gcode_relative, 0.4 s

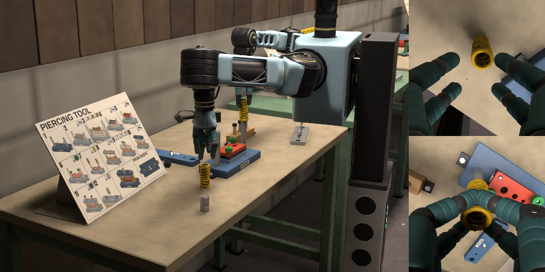R 347 -150 207, 0 -2 -100, -35 94 -2, 0, tips 19 -3 128, 19 4 128, -19 13 130, -19 -13 131. L 366 157 119, 0 0 -100, 58 -82 0, 33, tips 18 25 131, 19 -25 131, -19 -25 131, -19 25 131. Base. Camera -237 1608 665, 37 -88 -30, -92 -38 -1

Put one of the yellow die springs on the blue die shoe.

T1 G91 G1 X-0.7 Y-0.6 Z-36.8
T2 G91 G1 X0.0 Y0.0 Z0.0 A0.0 B0.0 C0.0 S33.3
